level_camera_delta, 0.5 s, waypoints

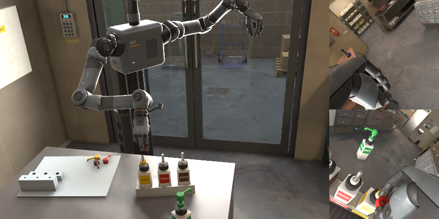R -143 810 1314, 0 100 1, -8 1 -100, 19, tips 17 27 123, 25 62 125, 6 63 125, -14 42 56. L 464 475 1893, 0 100 0, -87 0 49, 5, tips 17 -36 124, 24 -57 125, 6 -57 125, -13 -40 67. Base. Camera 1906, -3 43 90, 100 7 0

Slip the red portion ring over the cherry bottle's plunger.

R573484454500500500485t501512497i500495499m500493497r500500500 L500500500500500499501t500500500i500500500m500500500r500500500 B500500500
